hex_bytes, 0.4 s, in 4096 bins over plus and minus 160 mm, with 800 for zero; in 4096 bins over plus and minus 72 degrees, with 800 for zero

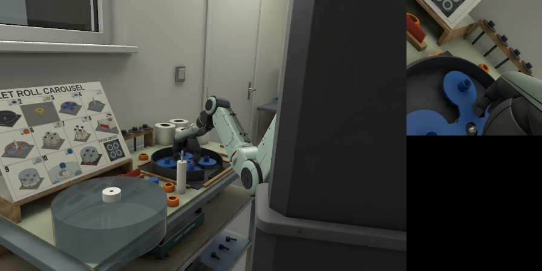R -44 429 1138, 6 99 12, -88 -1 48, 34, tips 20 20 149, 20 92 150, 8 54 76, -13 52 68. Base. Camera 1342, 1 27 96, 100 -5 0

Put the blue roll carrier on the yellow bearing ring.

80A7FF853805801804D56800800800800800800800800800800800800800800800
